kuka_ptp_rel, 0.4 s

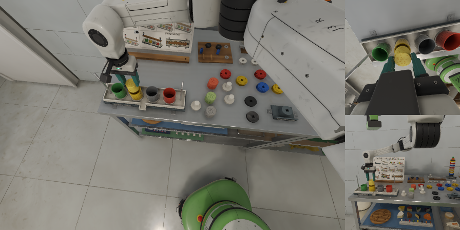R joints 17 83 -101 69 -93 77 -96, 863 202 134, 0 0 -100, -51 -86 0, 48. Torso joints 488. Base. Head -24 69. Camera 494 172 583, 33 -15 -93, -41 -91 0

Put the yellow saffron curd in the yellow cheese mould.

PTP_REL {A1 -0.29, A2 -0.81, A3 -0.43, A4 -0.60, A5 -0.50, A6 -0.70, A7 -0.12}
GRIP(43.9)
